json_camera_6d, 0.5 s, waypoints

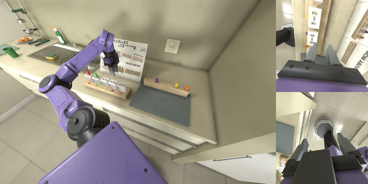R 361 197 151, 0 64 77, 15 76 -63, 94. L -164 -139 640, 0 64 77, 38 -71 60, 32. Head 46 50. Camera 562, 0 -64 -77
{"right": {"position": [0.361, 0.197, 0.151], "rotation": [0.988, -0.115, 0.099, 0.152, 0.759, -0.634], "gripper": 0.094}, "left": {"position": [-0.164, -0.139, 0.640], "rotation": [-0.926, -0.289, 0.242, 0.377, -0.709, 0.597], "gripper": 0.032}, "head": [0.809, 0.872]}

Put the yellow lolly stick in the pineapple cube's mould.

{"right": {"position": [0.361, 0.197, 0.151], "rotation": [0.988, -0.115, 0.100, 0.152, 0.759, -0.633], "gripper": 0.094}, "left": {"position": [0.049, -0.110, 0.635], "rotation": [-0.923, -0.290, 0.253, 0.385, -0.708, 0.592], "gripper": 0.032}, "head": [0.809, 0.872]}
